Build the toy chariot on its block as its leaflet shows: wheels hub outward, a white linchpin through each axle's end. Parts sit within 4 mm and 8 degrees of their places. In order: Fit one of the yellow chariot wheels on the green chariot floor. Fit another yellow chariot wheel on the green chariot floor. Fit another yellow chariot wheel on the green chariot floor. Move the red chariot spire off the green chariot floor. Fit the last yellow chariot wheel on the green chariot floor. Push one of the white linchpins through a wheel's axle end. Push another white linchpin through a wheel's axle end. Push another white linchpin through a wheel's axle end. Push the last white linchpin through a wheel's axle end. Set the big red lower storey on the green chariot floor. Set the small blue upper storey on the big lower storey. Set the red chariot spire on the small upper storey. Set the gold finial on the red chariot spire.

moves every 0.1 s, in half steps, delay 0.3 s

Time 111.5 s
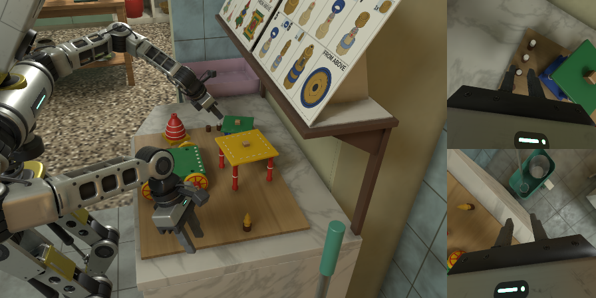C535 R484660387533594490468500405036e410598348 L496676554551582526546500411026e409608574

L500516502
hold
L500502500
hold
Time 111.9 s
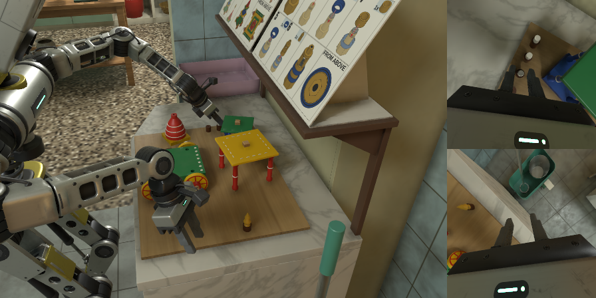C535 R484660387532594490468500405036e410598348 L496683554551582526546500411026e410611573

L500500500500500500474
hold
hold
hold
hold
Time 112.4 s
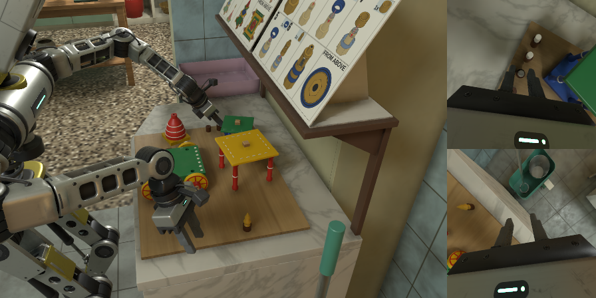C535 R484660387532594490468500405036e410598348 L497684555551582526546500411026e411612573

hold
L500490500
L500480500
L500470500
L497466495500504500500
L477466476500524502500
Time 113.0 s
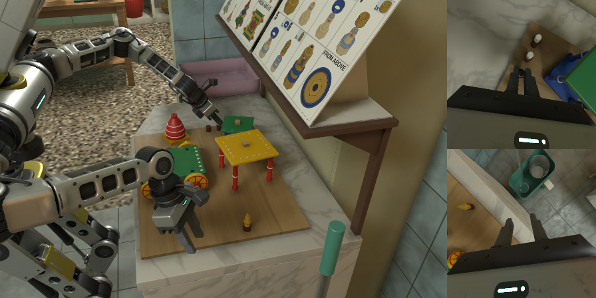C535 R484660387532594490468500405036e410598348 L496683555551582526546500411012e410611573

L454468453499546504500
L431474431499568504500e443482544
L414482414497582504500e435484545
L404486409498590502500
